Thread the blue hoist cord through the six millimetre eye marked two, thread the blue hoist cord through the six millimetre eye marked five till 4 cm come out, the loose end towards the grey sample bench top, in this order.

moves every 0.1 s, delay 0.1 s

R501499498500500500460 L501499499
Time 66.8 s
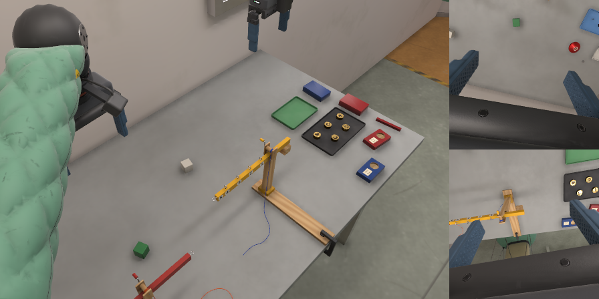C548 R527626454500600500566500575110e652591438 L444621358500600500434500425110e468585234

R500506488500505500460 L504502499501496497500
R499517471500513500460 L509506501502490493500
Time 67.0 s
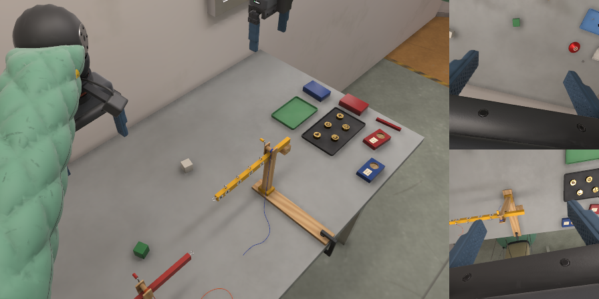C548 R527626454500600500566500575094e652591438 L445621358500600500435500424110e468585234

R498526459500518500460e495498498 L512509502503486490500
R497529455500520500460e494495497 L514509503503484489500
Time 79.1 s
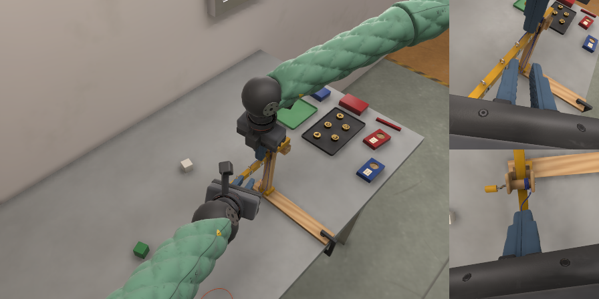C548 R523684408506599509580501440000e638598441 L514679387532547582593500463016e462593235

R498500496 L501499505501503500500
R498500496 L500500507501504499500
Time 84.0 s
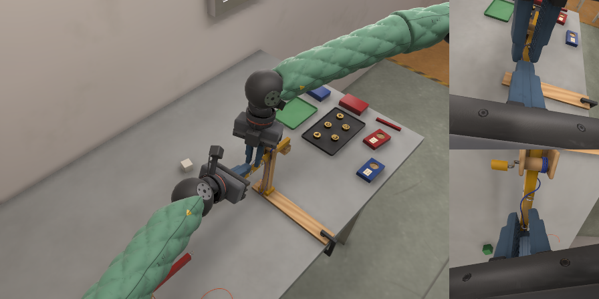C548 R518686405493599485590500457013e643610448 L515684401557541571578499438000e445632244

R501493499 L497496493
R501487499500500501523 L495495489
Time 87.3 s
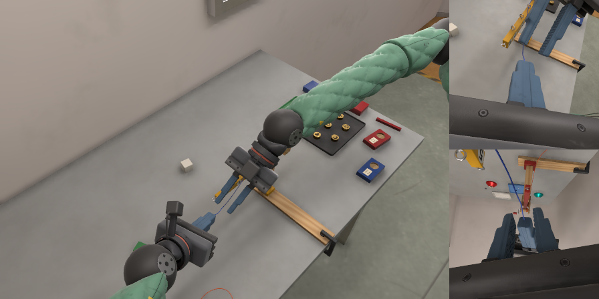C548 R499677366439558446577528443016e642628455 L493677360544547577587499451000e453624195

R496506498490499506500
R495507496495499503500
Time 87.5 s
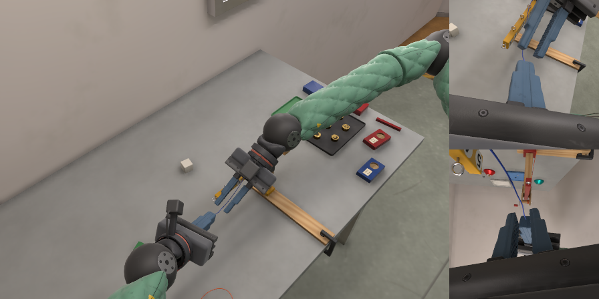C548 R498679366436548440576527441016e644638458 L493677360544547577587499451000e453624195

R495507495e490509501
R495508495e489505500
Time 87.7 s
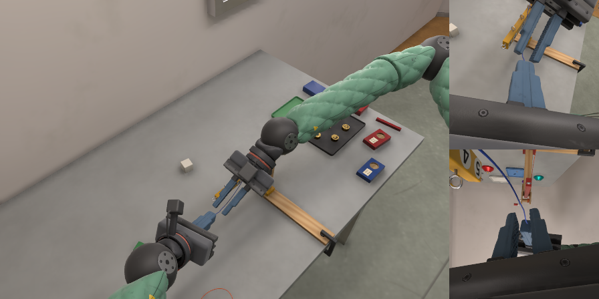C548 R496680366436546439576526441016e643643459 L493677360544547577587499451000e453624195

R497504497e491506500
R500501499e495507501
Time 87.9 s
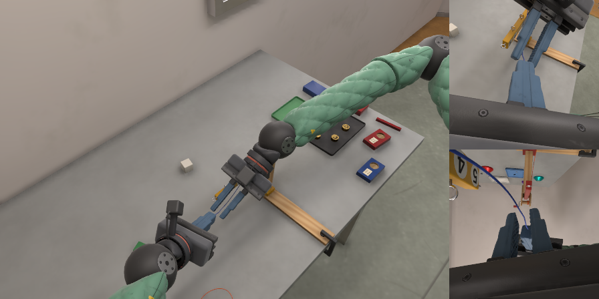C548 R495682365436546438576526441016e641642458 L493677360544547577587499451000e453624195

Re497506501
R502498500500501500484
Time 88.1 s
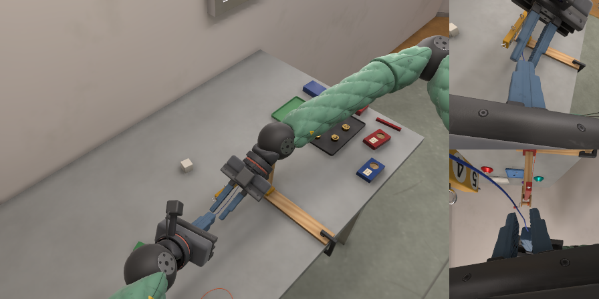C548 R495683365436546438576526441016e641643458 L493677360544547577587499451000e453624195

hold
hold
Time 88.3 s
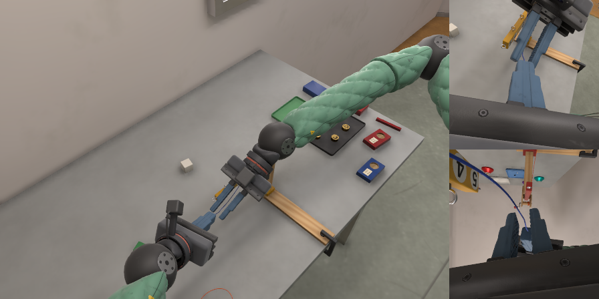C548 R495682365436546439576526440008e641642458 L493677360544547577587499451000e453624195

R501499500
hold
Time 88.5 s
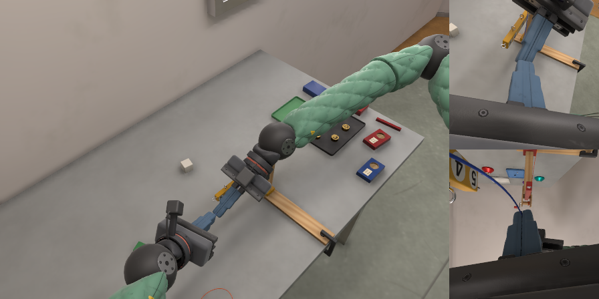C548 R495682365436546439576526440000e641642458 L493677360544547577587499451000e453624195

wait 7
L502498500500500500518
hold
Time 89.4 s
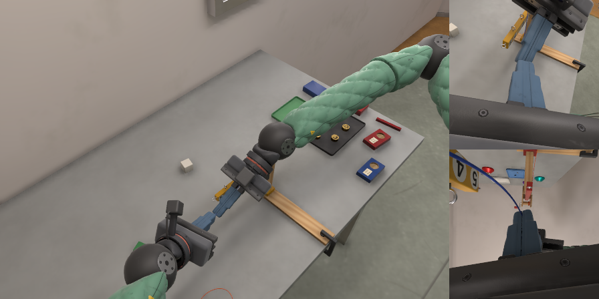C548 R495682365436546439576526440000e641642458 L493677360544547577587499451000e453624195

hold
hold
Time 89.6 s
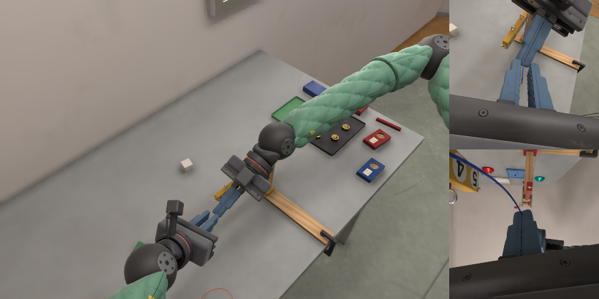C548 R495682365436546439576526440000e641642458 L493677360544547577587499451018e453624195

L501498499
L499496496
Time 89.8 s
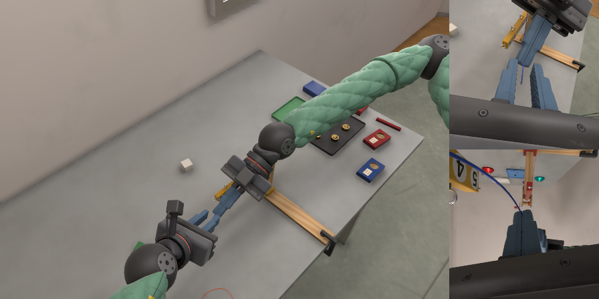C548 R495682365436546439576526440000e641642458 L493677360544547577587499451018e453624195

R501499500501499500500 L497494493
R501499501508497501500 L496492491
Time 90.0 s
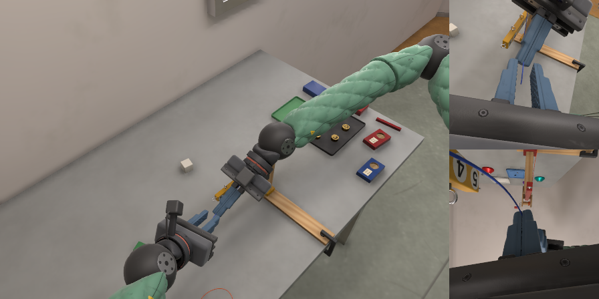C548 R495683365436546439576526440000e641642458 L493676360544547577587499451018e454624195

R501499502515496501500 L495492491
R501498503519495501500 L496495496499503501500
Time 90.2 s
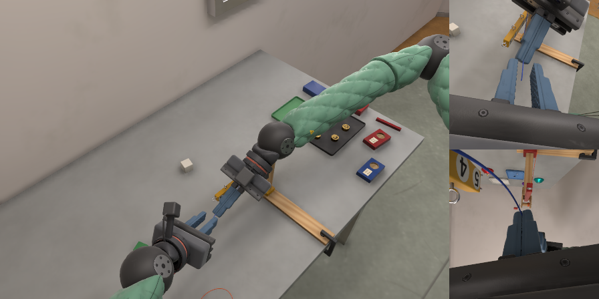C548 R495683365437548440577529443000e640641458 L492675358544547577587499451018e454625192

R501499503519494501500 L497499503498506502500
R501499505519494502500 L497503509498507502500
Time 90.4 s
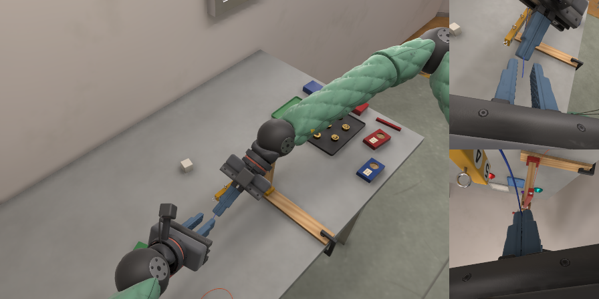C548 R495683366438555444578537450000e639635457 L491674357544547576586500450018e454625191

R501499506519495502500 L497504512498507502500
R502499505519495501500 L497504512498507502500
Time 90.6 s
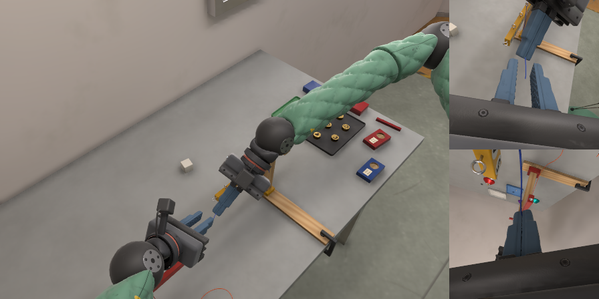C548 R495683367440562449580544459000e638630455 L490675358548549573584500445018e453626194

R502498504519494501500 L498503510497507502500
R501498505519494501500 L497503510498507503500
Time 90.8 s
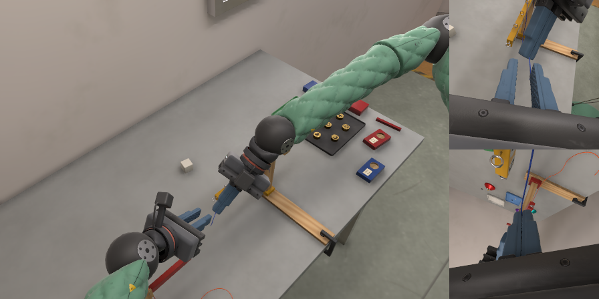C548 R495683368441568456581550468000e636624453 L489676361551551569581500441018e451627198

R501498505519495502500 L497503510498507503500
R501498505520495502500e488476488 L497504511498508502500
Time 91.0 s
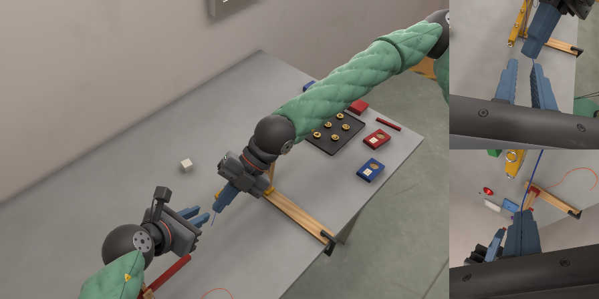C548 R495683369442573463581554479000e635620451 L488677363553553566578500437018e450627202

R501498505519495501500e488476487 L497504511497507502500
R501497505519494501500 L498504511497507502500e495499528
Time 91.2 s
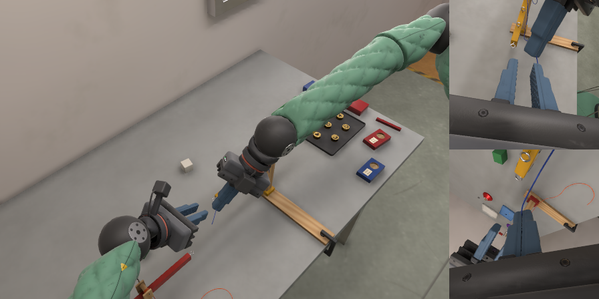C548 R495683370442576471581558489000e633615449 L487678365556555562574501433018e449628206

R501497505519494501500 L498503511498507502500
R502497505519494502500 L497503511498507502500
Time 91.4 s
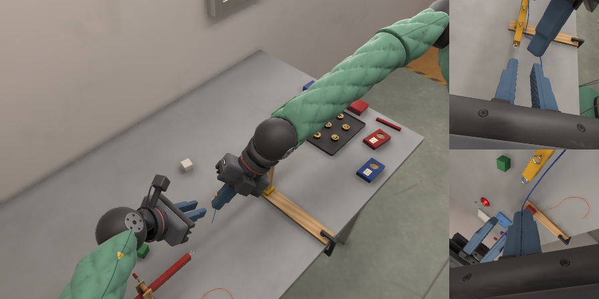C548 R495682371443579480581559501000e632609446 L486679367558557558570500429018e448627211

R501497505520495502500 L497504510498507502500
R501497505519495501500 L499501506
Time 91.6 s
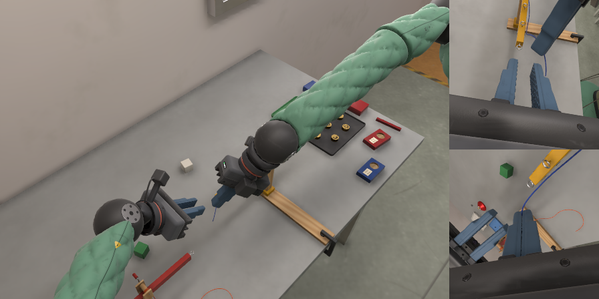C548 R495682372442581488580559513000e630605443 L485680370561559554567500425018e448628215

R500495505519495501500
R501496505519495501500e487482486
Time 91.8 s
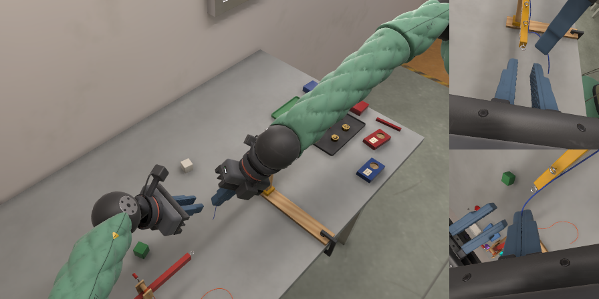C548 R494682373442581497579557524000e628600441 L484681371562560551564500423018e447628218

R501496505519494502500e487482485
R500496505519494502500 L502499500
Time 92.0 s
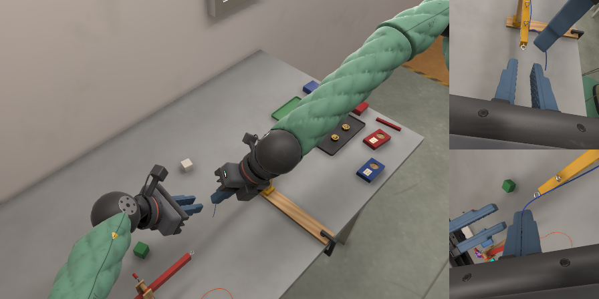C548 R494681374441581506577553534000e626596437 L484681371562560551564500423018e447628218

R500496506519495502500
R500495506520495501500
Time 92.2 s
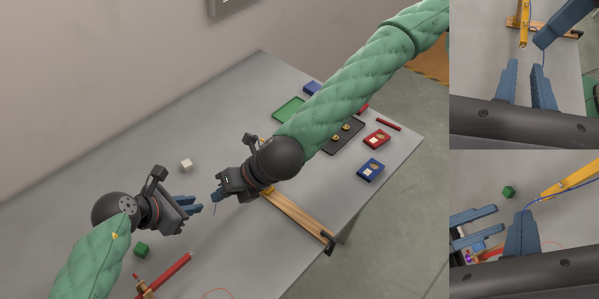C548 R494681375440579514575549545000e625592435 L485681371562560551564500423018e447628218

R500495505519495501500
R500495505519494502500
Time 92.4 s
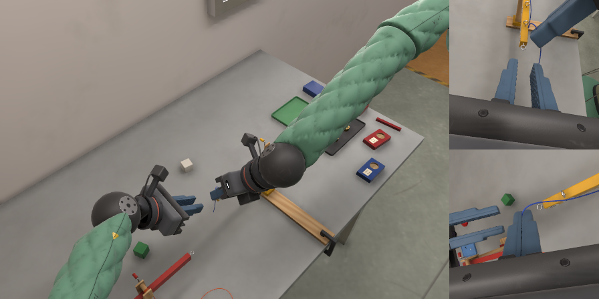C548 R494680377438575523572543554000e623589431 L484681371562560551564500423018e447628218

R501495505519494502500e486488485
R501495505519495502500
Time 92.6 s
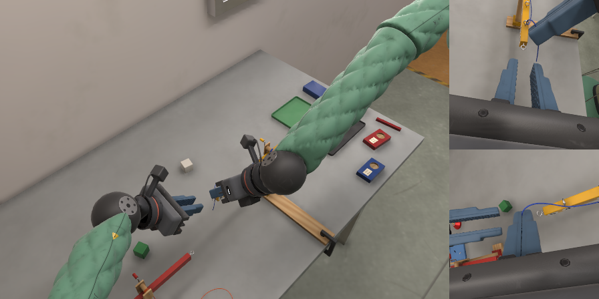C548 R493679377436571530569536562000e621586429 L484681371562560551564500423018e447628218

R500494503519495501500
R500495504519495501500
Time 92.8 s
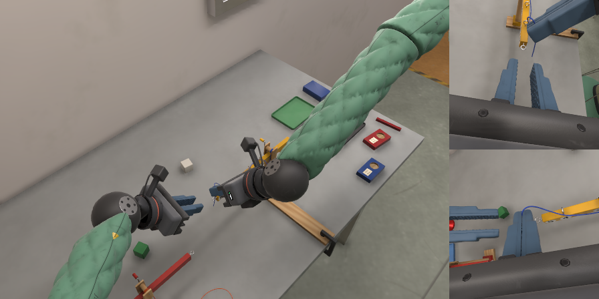C548 R493678379434566537566528570000e619582425 L485681371562560551564500423018e447628218

R500494505519495502500
R500494505519494502500
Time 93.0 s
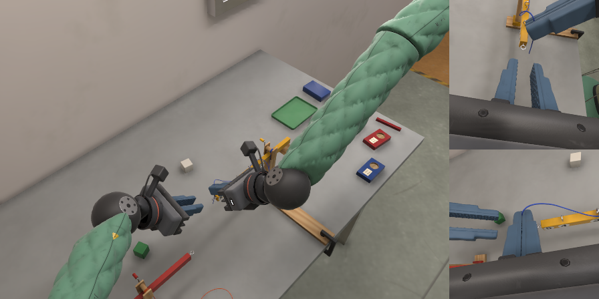C548 R493678379432560543563518575000e616580422 L484681371562560551564500423018e447628218

R500494503518495502500
R501496502511497501500e488496490
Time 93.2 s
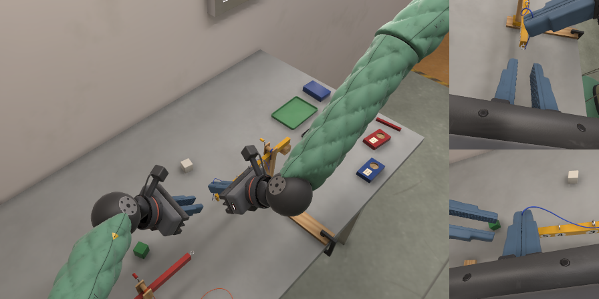C548 R492677380430553548560508580000e615578419 L484681371562560551564500423018e447628218

R501498500504499500500
hold
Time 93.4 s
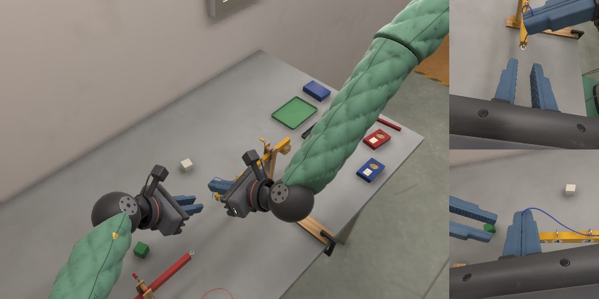C548 R492676381428547551558501582000e613576417 L485681371562560551564500423018e447628218

hold
R502498501
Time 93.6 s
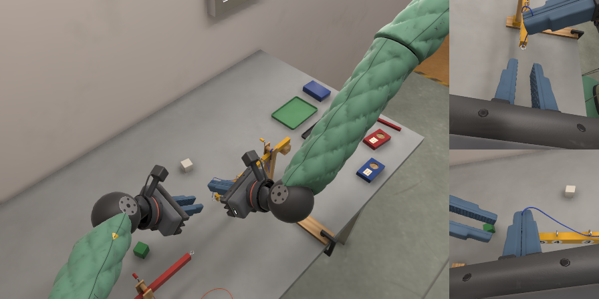C548 R492676381428547551558500582000e613575416 L484681371562560551564500423018e447628218

hold
hold
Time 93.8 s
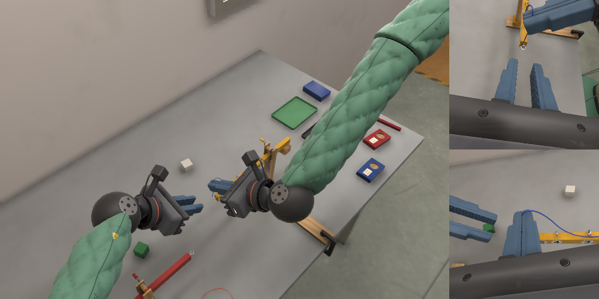C548 R492676381428547551558500582000e613575416 L485681371562560551564500423018e447628218

R501498501
hold
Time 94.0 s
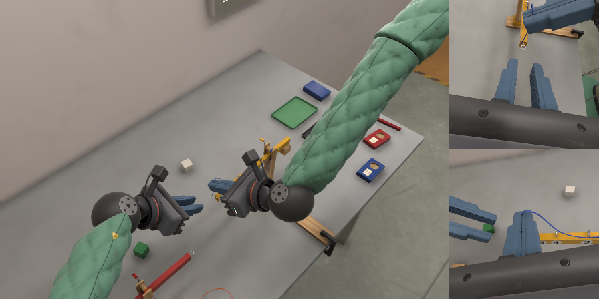C548 R492676381428547551558500582000e613575416 L484681371562560551564500423018e447628218

hold
R502499500
